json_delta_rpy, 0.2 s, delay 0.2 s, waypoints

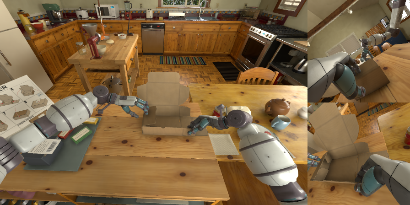R 636 -122 43, -37 75 -55, 88 10 -47, 6, tips 20 41 153, 29 62 152, 4 74 155. L 690 171 82, 8 -54 -84, -11 83 -55, 51, tips 21 -22 153, 30 -94 155, 5 -93 154. Base. Head 9 41. Camera 164 13 647, 74 11 -66, 15 -99 0

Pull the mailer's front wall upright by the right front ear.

{"right": {"position": {"x": -2.0, "y": -0.3, "z": 0.0}, "rotation": {"roll": 0.2, "pitch": -1.0, "yaw": 0.0}, "grip": 0.30, "thumb": {"thumb_x": 1.4, "thumb_y": -11.5, "thumb_z": -0.3}, "index": {"index_x": 0.0, "index_y": 23.5, "index_z": 2.0}, "middle": {"middle_x": 1.3, "middle_y": 13.5, "middle_z": -1.0}}, "left": {"position": {"x": 0.6, "y": -1.0, "z": -2.1}, "rotation": {"roll": -0.4, "pitch": 0.0, "yaw": -0.4}, "thumb": {"thumb_x": 0.1, "thumb_y": -0.1, "thumb_z": 0.0}, "index": {"index_x": 0.0, "index_y": 0.1, "index_z": 0.0}, "middle": {"middle_x": 1.0, "middle_y": 0.0, "middle_z": 0.0}}, "base": {"forward": 0.2, "left": 0.3, "turn_left": 0.0}, "head": {"pan": 0.2, "tilt": 0.0}}
